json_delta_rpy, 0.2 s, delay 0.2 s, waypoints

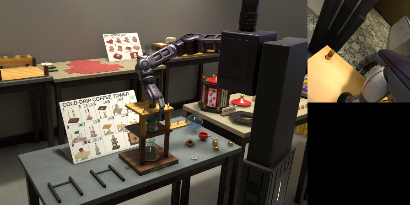R 382 105 281, 3 -2 -100, -97 23 -3, 50, tips 9 8 104, 18 71 105, 4 70 105, -8 35 48, -17 32 45. Base. Camera -463 1128 777, 61 -72 -33, -76 -65 3

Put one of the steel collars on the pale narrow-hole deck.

{"arm": {"position": {"x": -0.5, "y": -0.1, "z": 28.7}, "rotation": {"roll": 0.1, "pitch": 0.5, "yaw": 0.0}, "thumb": {"thumb_x": 0.4, "thumb_y": -0.3, "thumb_z": 0.1}, "index": {"index_x": -0.1, "index_y": -0.2, "index_z": 0.0}, "middle": {"middle_x": 0.5, "middle_y": 0.6, "middle_z": 0.0}, "ring": {"ring_x": -0.1, "ring_y": -0.8, "ring_z": 0.6}, "little": {"little_x": 0.2, "little_y": 0.4, "little_z": 0.0}}, "base": {"forward": 0.1, "left": 0.3, "turn_left": 0.0}}
